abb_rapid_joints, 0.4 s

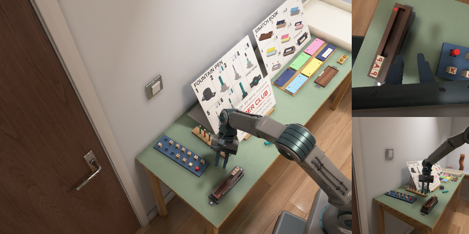R joints -5 41 -27 94 48 75 38, 576 -7 89, -9 54 -84, 99 16 0, 23. Torso joints 455. Base. Camera 350 627 1389, 33 -48 -81, -88 -47 -7
MoveAbsJ [-5.2,40.8,-26.6,93.7,48.0,74.8,38.2], vmax, fine, tool0;
g_MoveTo 22.8;
Set_torso [455.0];
Set_base [0.0,0.0,0.0];

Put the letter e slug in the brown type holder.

MoveAbsJ [-6.2,52.4,-24.9,67.8,32.8,82.5,28.2], vmax, fine, tool0;
